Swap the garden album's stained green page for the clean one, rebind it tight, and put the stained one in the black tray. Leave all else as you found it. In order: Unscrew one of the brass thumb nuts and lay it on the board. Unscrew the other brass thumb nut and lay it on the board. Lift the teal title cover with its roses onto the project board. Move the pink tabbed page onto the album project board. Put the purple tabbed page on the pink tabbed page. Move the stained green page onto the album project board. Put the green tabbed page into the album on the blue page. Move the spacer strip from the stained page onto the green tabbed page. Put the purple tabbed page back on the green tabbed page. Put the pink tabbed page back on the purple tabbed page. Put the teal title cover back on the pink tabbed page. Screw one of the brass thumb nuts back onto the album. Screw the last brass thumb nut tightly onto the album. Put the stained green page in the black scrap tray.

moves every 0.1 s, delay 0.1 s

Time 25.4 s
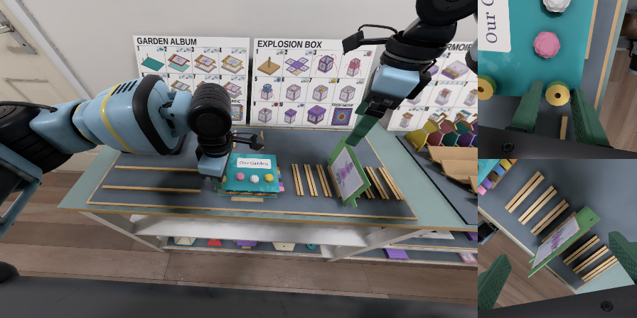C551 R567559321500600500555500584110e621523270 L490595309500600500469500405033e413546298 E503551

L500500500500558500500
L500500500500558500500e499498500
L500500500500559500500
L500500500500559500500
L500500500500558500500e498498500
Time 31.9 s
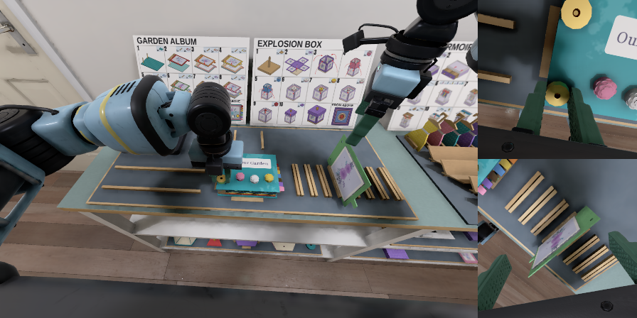C551 R567559321500600500555500584110e621523270 L490595309500600500600500503025e413548298 E503551

L500500500500445500500
L500499500500445500500e501501500
L500499500500445500500
L500499500500449500500
L500497500500468500500
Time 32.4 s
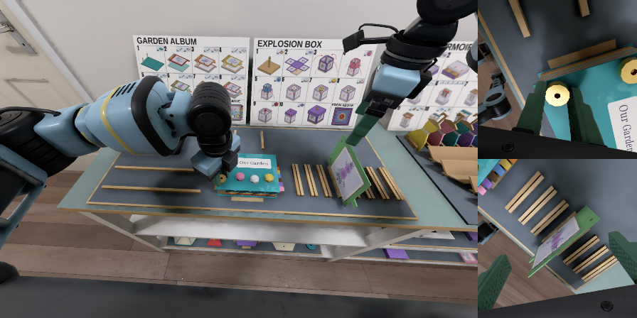C551 R567559321500600500555500584110e621523270 L490594309500600500548500588025e413549298 E503551

L500496500
L500497500500498500500
hold
hold
L500494500
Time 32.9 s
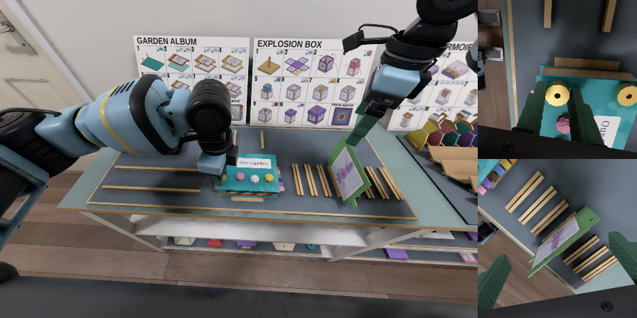C551 R567559321500600500555500584110e621523270 L490593309500600500521500598025e414549298 E503551

L499489501500502500500
L496489505500512500500
L492493509500524501500e494493499
L489497513500536500500e492493498
L487499516500544500500e490496497
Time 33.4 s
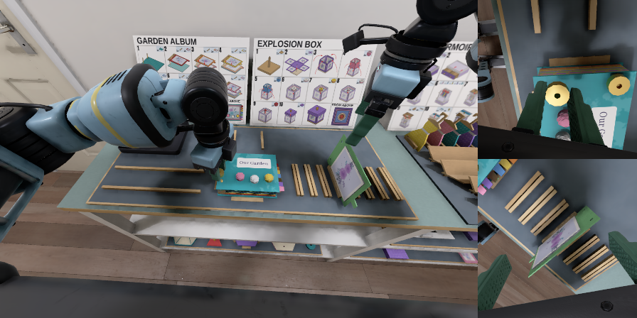C551 R567559321500600500555500584110e621523270 L488589311500600500539500592025e412547298 E503551

L485500518500547500500e490498497
L485500518500548500500e491498497
L485500518500548500500e492499497
L485499518500548500500e492498497
L485500518500549500500e492497497
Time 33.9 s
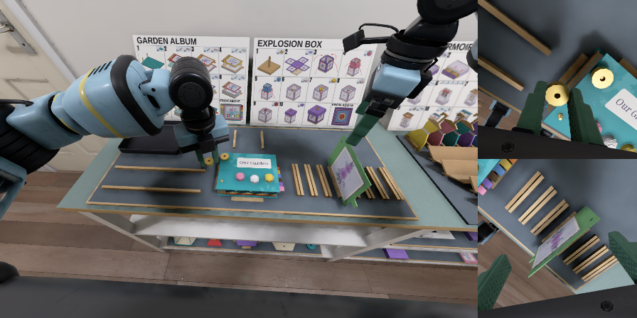C551 R567559321500600500555500584110e621523270 L480589321500600500596500529025e407545296 E503551

L485500518500549500500e492496497
L485500517500548500500
L485500517500548500500
L485500518501549500500
L485502518501549500500
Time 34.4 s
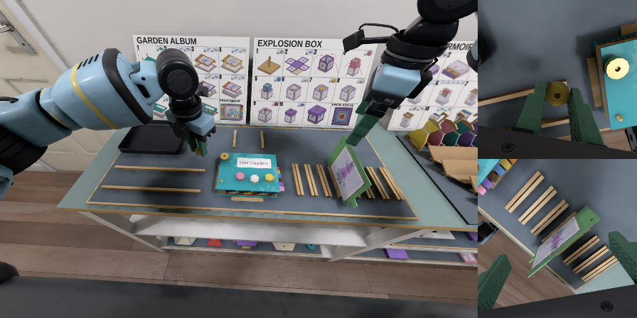C551 R567559321500600500555500584110e621522270 L472589330501600500581499442025e403544295 E503551

L485506518500549501500e498499499
L486512517500546501500e498500499
L488522514500538500500e497507498
L491529509500528500500e498512498
L496525505500514500500
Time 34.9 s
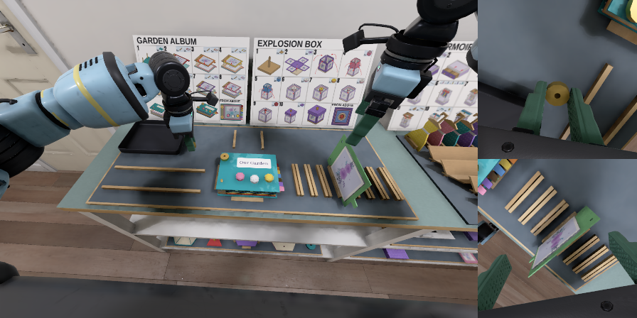C551 R567559321500600500555500584110e621523270 L464595340500600500509500400025e402546294 E503551

L499518501
L500512499
L500508500
L500506500
L500505500500501500500
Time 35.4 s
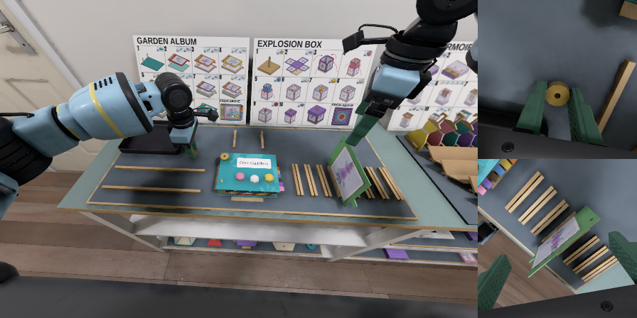C551 R567559321500600500555500584110e621523270 L463604341500600500497500400025e402550293 E503551

hold
hold
L500500500500500500510
L500500500500500500508
hold
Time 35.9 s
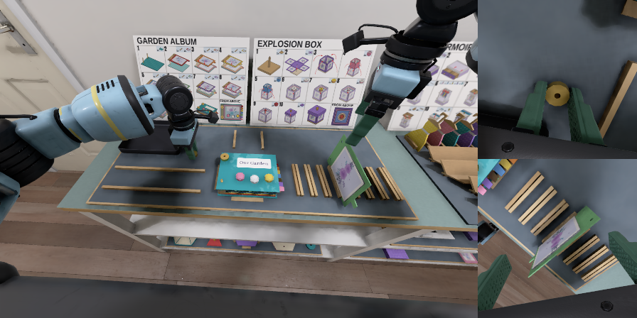C551 R567559321500600500555500584110e621523270 L463606341500600500496500400029e402551293 E503551

hold
hold
L500494500
L500487500
L500480500
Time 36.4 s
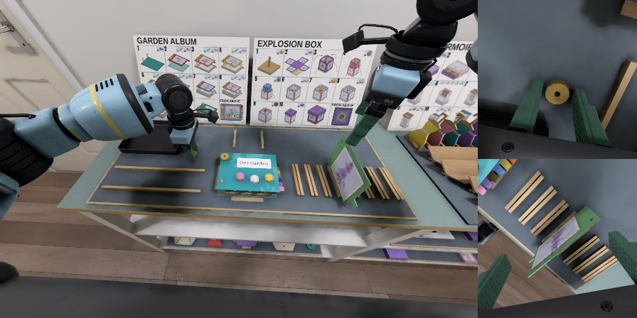C551 R567559321500600500555500584110e621523270 L463604341500600500496500400033e402550293 E503551

L501475500
L503471499500508500500
L508472497500519500505
L514480494500532500500e507487504
L518492492500544500500e510492505
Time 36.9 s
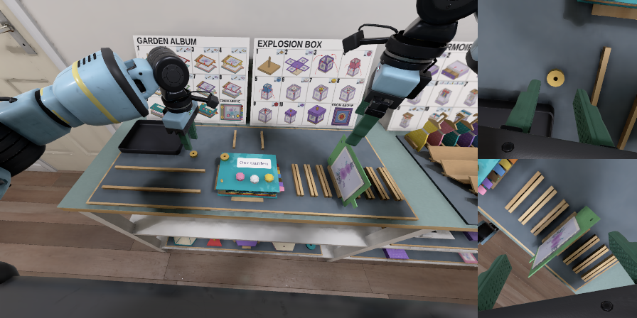C551 R567559321500600500555500584110e621523270 L465591340500600500482500402038e403545294 E503551

L520499491499550500500e512498505
L521501491499551500500e513500505
L521501491500551500500e513499505
L521500492500552500500e513498505
L521498492500552500500
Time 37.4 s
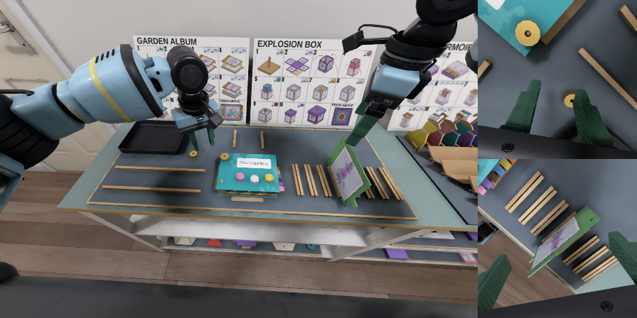C551 R567559321500600500555500584110e621523270 L475589336500600500411499454038e409542297 E503551

L521497491500552499500
L521496491500551499500
L520498491500551500500e515497504
L518500493500544500500e512496503
L513502495500533500500
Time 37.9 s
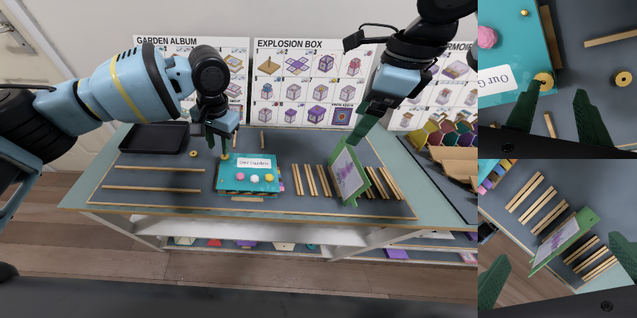C551 R567559321500600500555500584110e621523270 L488588330500600500417500556038e417542299 E503551

L507503496499519500500
L503501499500507500500
hold
L500500500500500500500
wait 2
L500504500500507500500
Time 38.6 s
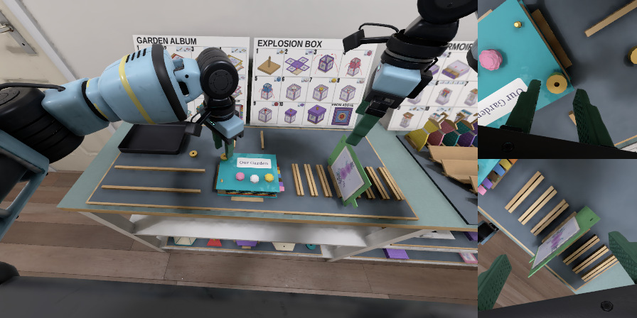C551 R567559321500600500555500584110e621522270 L491588329499600500433499574038e419541300 E503551

L500509500500514500500
L500512500500513500500
L500512500500508500500
L500511500500504500500
L500509500
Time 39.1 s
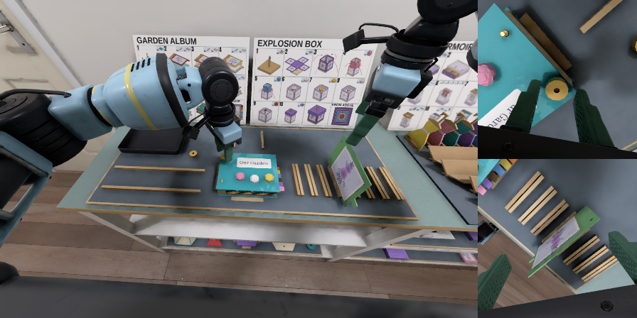C551 R567559321500600500555500584110e621522270 L491593329499600500447499585038e419544300 E503551

hold
hold
L500500500500500500476
hold
hold
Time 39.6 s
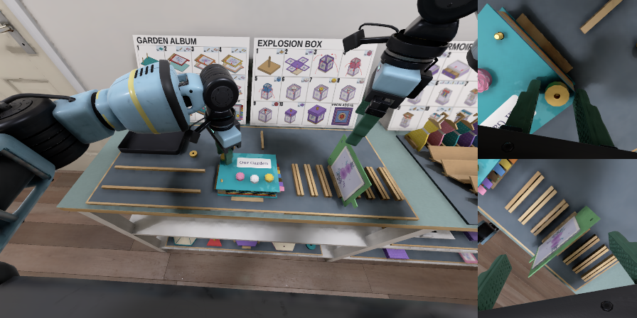C551 R567559321500600500555500584110e621522270 L491595329499600500448500585038e419545300 E503551

hold
hold
hold
L500500501500475500500
L500500501500450500500e500500500
L500500501501442500500
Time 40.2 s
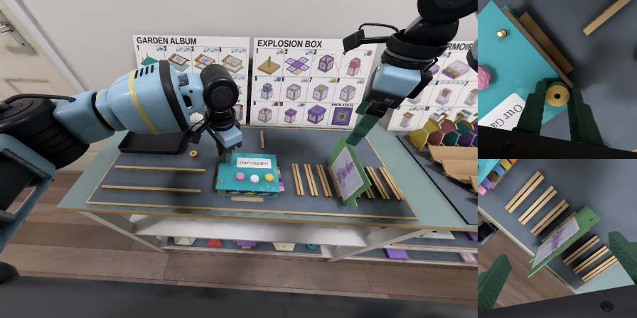C551 R567559321500600500555500584110e621522270 L491595329499600500436500577025e419545300 E503551

L500500501501442500500
L500500501500441500500e499503499
L499500501500441500500
L500500501501442500500
L500500501501442501500e500500500
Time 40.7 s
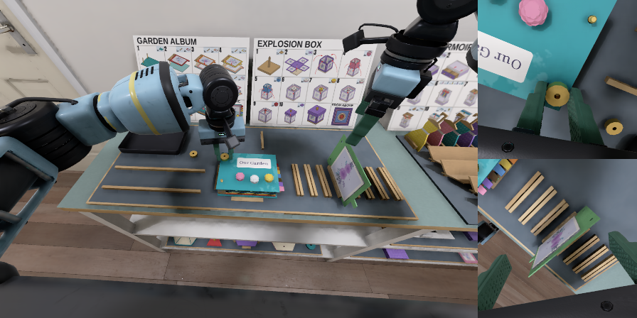C551 R567559321500600500555500584110e621523270 L491595329500600499403500477025e419547300 E503551

L500500501500442501500
L499500500500442500500
L499500500500441500500e500502500
L499500500500441501500
L500500501500442501500
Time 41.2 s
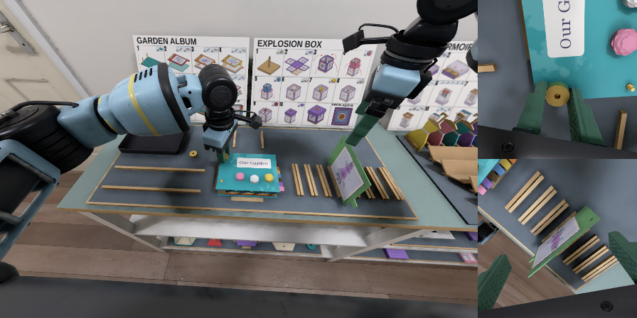C551 R567559321500600500555500584110e621523270 L491595329501600499477500403025e419548300 E503551

L500500501500442500500e500502500
L500500500501442500500
L500500500501442500500
L500500500500441500500
L500500500500441500500e501502500
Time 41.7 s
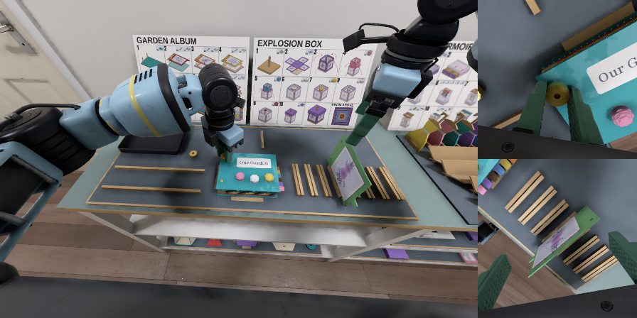C551 R567559321500600500555500584110e621522270 L491595329500600500577500436025e419550299 E503551

L500500500500442500500
L500500500500442500500
L500500500500442500500
L500500500500442500500e501502500
L500500500500442501500
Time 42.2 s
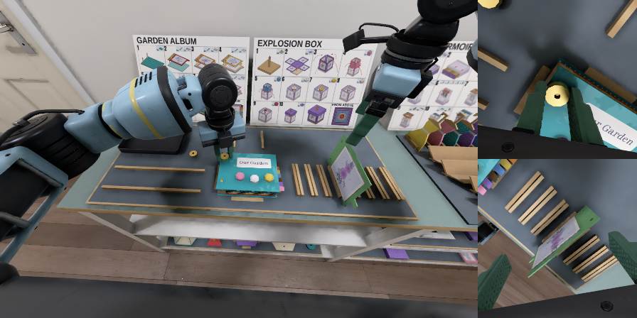C551 R567559321500600500555500584110e621522270 L491595329501600500592500540025e420553299 E503551

L500500500500442501500
L500500500501441500500
L500500500500445500500e501504499
L500500501500466500500
hold
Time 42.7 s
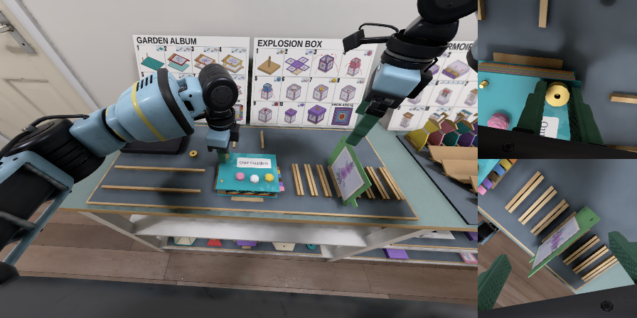C551 R567559321500600500555500584110e621522270 L491595329500600500507500600025e421555299 E503551

hold
hold
hold
L500500500500500500510
L500500501500500500508
hold
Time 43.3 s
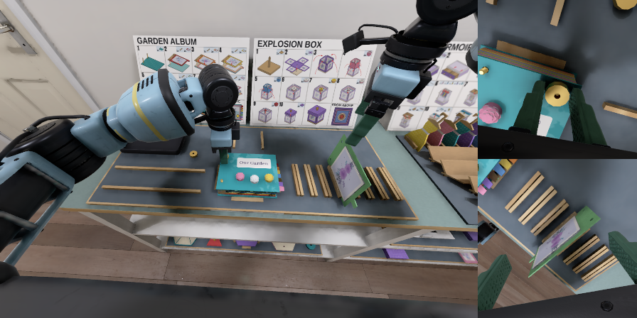C551 R567559321500600500555500584110e621523270 L491595329500600500497500600034e421555299 E503551

hold
L500500499500513500500
L500500499500537500500
L500500500500553500500
L500500500500557500500e498493501
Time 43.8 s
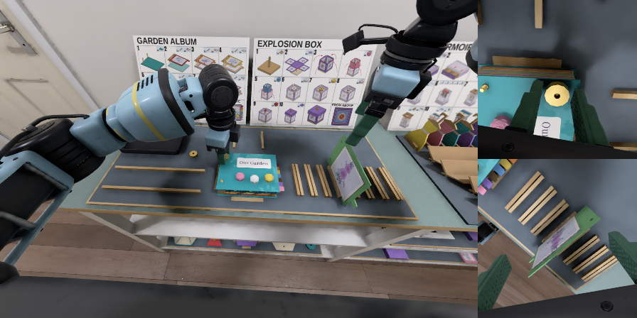C551 R567559321500600500555500584110e621523270 L491595329500600500533500594033e421555299 E503551

L500500500500558500500
L500499500500559500500
L500500500499558500500e497494500
L500500500499558500500
L500500500500558500500
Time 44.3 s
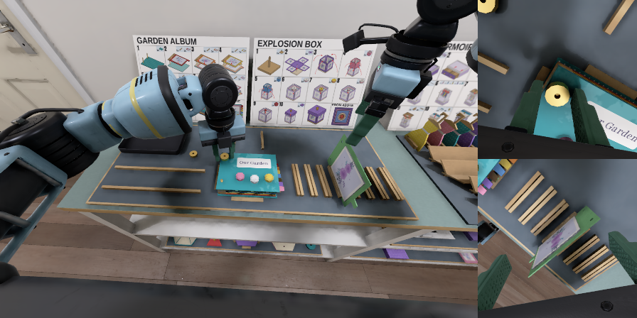C551 R567559321500600500555500584110e621523270 L491595329500600500599500513033e420552299 E503551

L500500500500558500500
L500500500500558500500e500493501
L500500500500558500500
L500500500500559500500
L500500500499559500500
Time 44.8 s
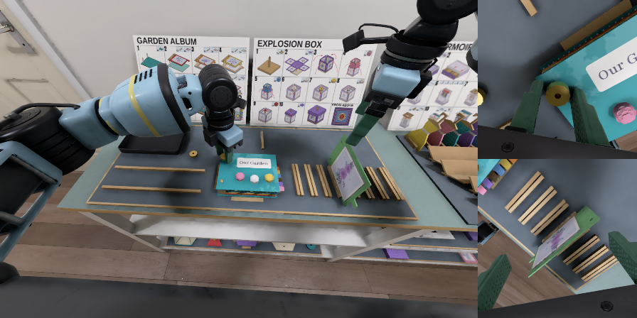C551 R567559321500600500555500584110e621523270 L491595329500600500556500417033e419549299 E503551

L500499500500558500500
L500500500500558500500e498494500
L500500500500558500500
L500500500500558500500
L500500500500558500500
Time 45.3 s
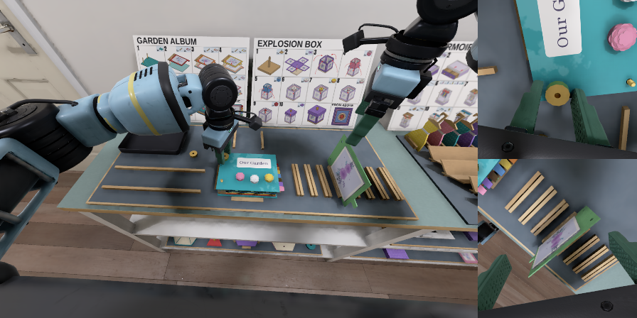C551 R567559321500600500555500584110e621523270 L491595329500600500451500413033e419547300 E503551

L500500500500558500500e499496500
L500500500500558500500
L500500500500558500500
L500500500500559500500
L500500500500559500500e499496500
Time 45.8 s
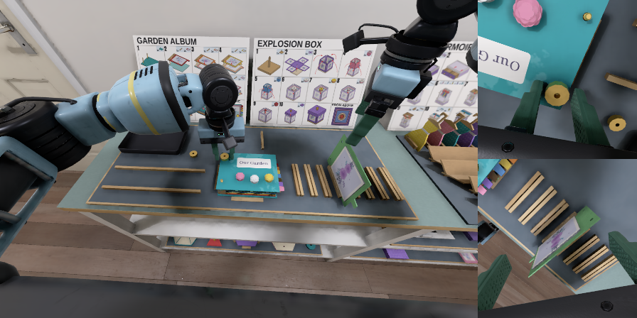C551 R567559321500600500555500584110e621523270 L491595329500600500400500505033e419546300 E503551

L500500500500558500500
L500500500500558500500
L500500500500545500486
L500500500500521500500
L499500500500505500500
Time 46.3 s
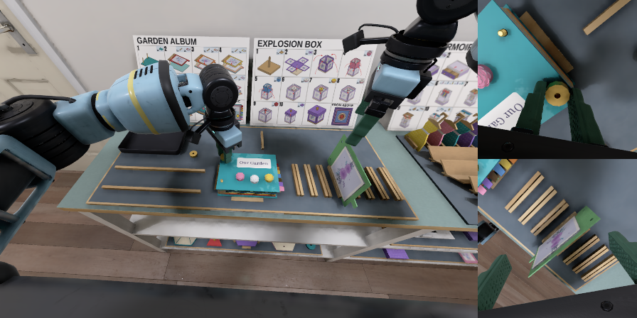C551 R567559321500600500555500584110e621523270 L491595329500600500446500584025e419546300 E503551

hold
L500500500500487500500e499496500
L500500500500463500500
L500500500500447500500
L500500500500442500500
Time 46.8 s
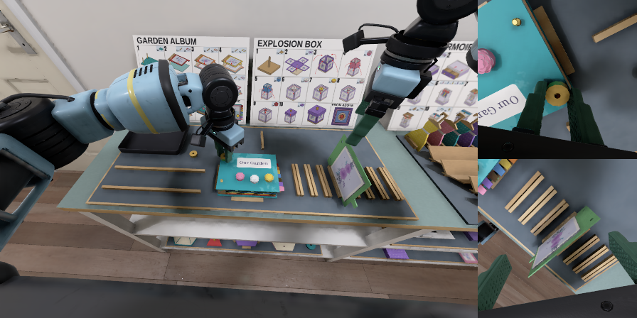C551 R567559321500600500555500584110e621523270 L491595329500600500427500569025e419545300 E503551

L500500500500442500500e501501500
L500500500500442500500
L500500500500442500500
L500500500500442500500e500501500
L500500500500442500500
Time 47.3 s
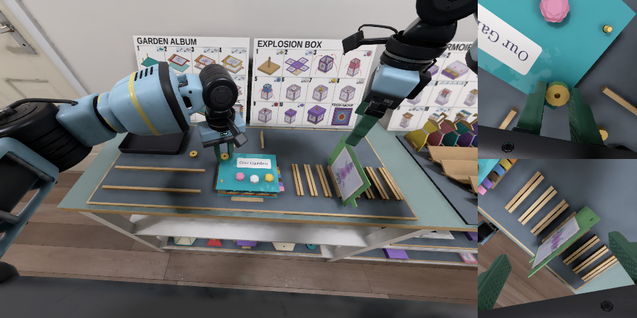C551 R567559321500600500555500584110e621523270 L491595329500600500410500456025e419547300 E503551

L500500500500441500500
L500500500500441500500e500502500
L500500500500442500500
L500500500500442500500
L500500500500442500500
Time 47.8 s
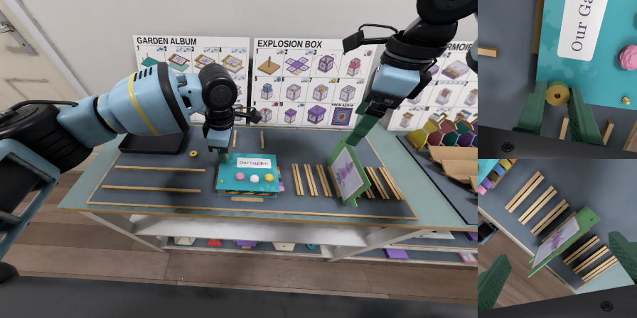C551 R567559321500600500555500584110e621523270 L491595329501600500499500400025e419548300 E503551

L500500501500442500500e500501500
L500500501500442500500
L500500501500441500500
L500500501500441501500
L500500501500442501500e501501500
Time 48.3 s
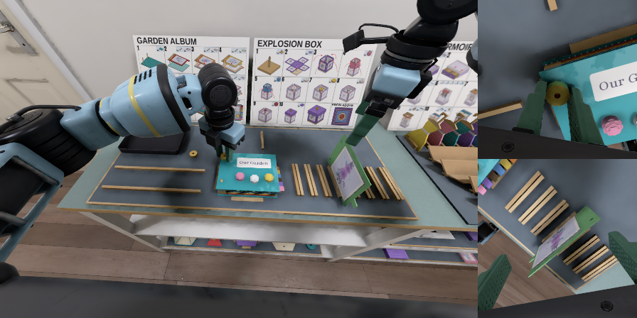C551 R567559321500600500555500584110e621523270 L491595329501600500589499455025e419550299 E503551

L500500501501442500500
L500500501501442500500
L500500501501442500500
L500500501501441500500e501502500
L500500501500441500500
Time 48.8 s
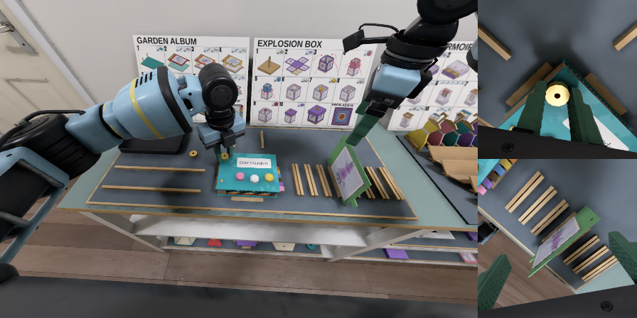C551 R567559321500600500555500584110e621522270 L491595329500600500581500559025e420553299 E503551

L500500501500442500500
L500499501501442500500
L500499501501455500500e501502500
L500500501500478500500
L500500501500494500510
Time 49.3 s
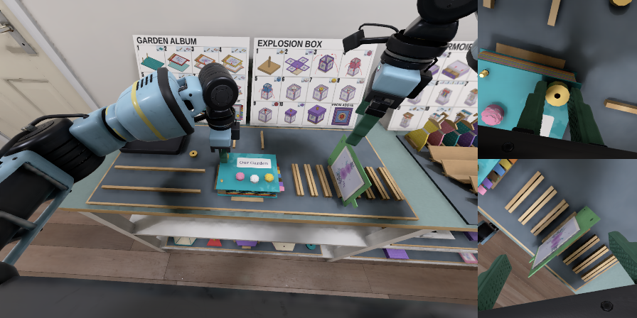C551 R567559321500600500555500584110e621522270 L491595329500600500498500600025e421555299 E503551

L500500501501500500508
hold
hold
L499500499500513500500
L500500499499537500500
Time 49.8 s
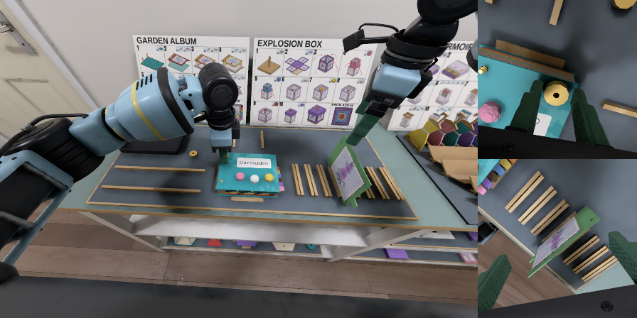C551 R567559321500600500555500584110e621522270 L491595329500600501499499600033e421555299 E503551

L500500500499553500500
L500500500500558500500e499492501
L500500500500558500500
L500499500500558500500
L500500500500558500500
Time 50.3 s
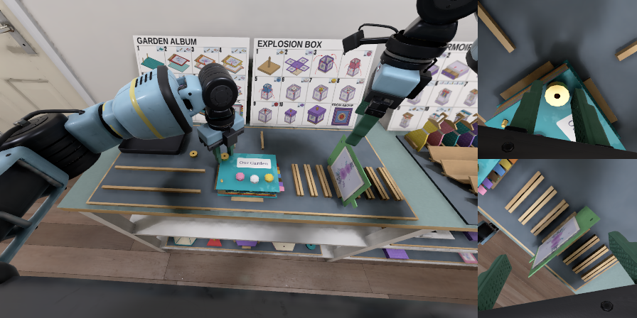C551 R567559321500600500555500584110e621523270 L491595329500600500584500554033e420552299 E503551

L500500500500558500500e499494501
L500500500500558500500
L500500500500559500500
L500500500499559500500e499496500
L500500500499558500500
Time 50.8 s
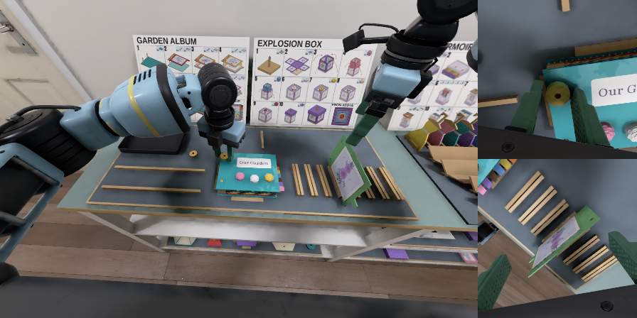C551 R567559321500600500555500584110e621523270 L491595329501600500591500459033e419550299 E503551

L500500500500545500500
L500500500500521500500
L500500500500505500500
hold
hold
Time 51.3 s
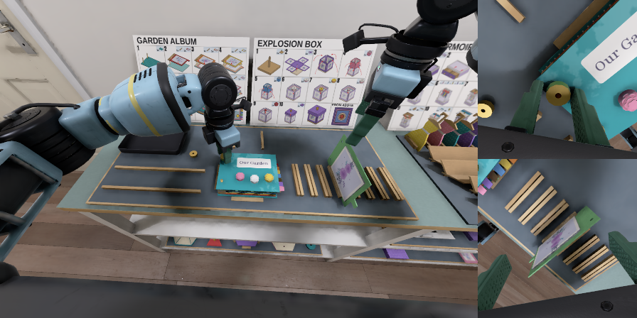C551 R567559321500600500555500584110e621523270 L491595329500600500549499413033e419549299 E503551

L500500500500524500500e501495501
L500500500500549500500
L500499500500557500500
L500500500500558500500
L500500500500559500500e499496500
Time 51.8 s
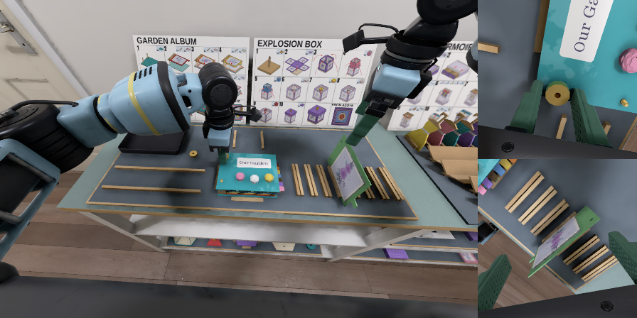C551 R567559321500600500555500584110e621523270 L491595329500600500482500402033e419548300 E503551

L500500500500558500500
L500500500500558500500
L500500500500558500500e499496500
L500500500500558500500
L500500500500558500500
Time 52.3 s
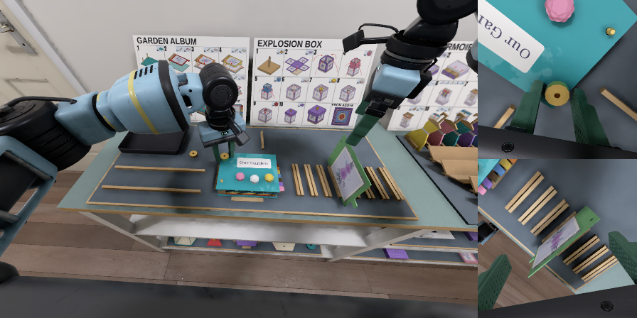C551 R567559321500600500555500584110e621523270 L491595329500600500404500472033e419546300 E503551

L500500500500559500500
L500500500500559500500e499496500
L500500500499558500500
L500500500499554500486
L500500500500534500500
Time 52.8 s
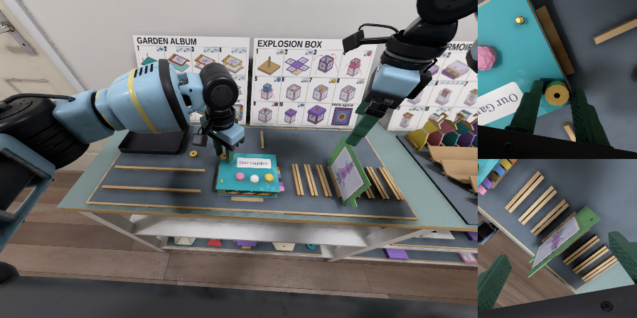C551 R567559321500600500555500584110e621523270 L491595329500600500432500573033e419545300 E503551

hold
hold
L500500500500496500500
L500500500500475500500e499498500
L500500500500453500500
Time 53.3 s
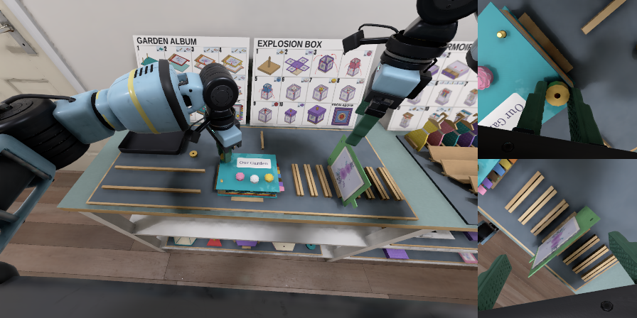C551 R567559321500600500555500584110e621523270 L491595329500600500441500581024e419545300 E503551

L500500500500444500500
L500500500501442500500e500501500
L500500500501442500500
L500500500500442500500
L500500500500442500500e501501500
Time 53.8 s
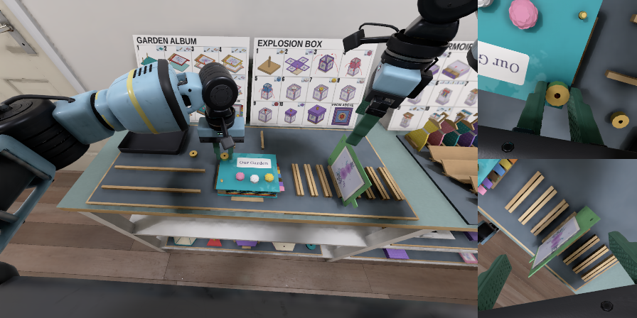C551 R567559321500600500555500584110e621522270 L491594329500600500401500488024e419546300 E503551

L500500500500442500500
L500500500500441500500
L500500500500441500500
L500500500500442500500e500501500
L500500500500442500500
